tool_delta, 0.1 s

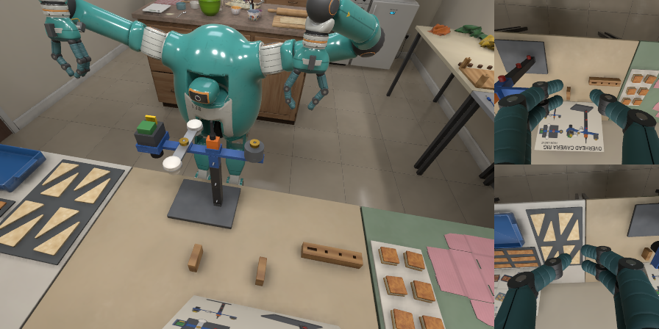R -516 377 727, -4 98 -21, 98 0 -18, 12, tips 0 -15 145, 12 14 146, -12 14 147. L 171 382 601, -3 98 -20, 98 -1 -18, 34, tips 0 26 145, 12 -25 147, -12 -26 147. Base. Camera 805, 3 73 68, 100 -4 0

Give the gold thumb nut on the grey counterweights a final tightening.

done
